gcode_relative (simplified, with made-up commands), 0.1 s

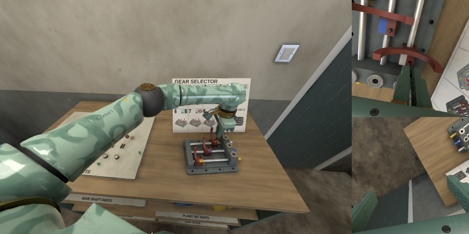R 516 -368 481, 0 0 -100, 0 100 0, 110. L 546 -26 101, 0 -1 -100, 91 42 0, 5. Base. Camera 137 30 524, 70 27 -66, 36 -93 0

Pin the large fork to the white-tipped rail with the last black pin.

T2 G91 G1 X-0.2 Y-0.4 Z-2.6 A0.5 B0.2 C0.0 S0.0
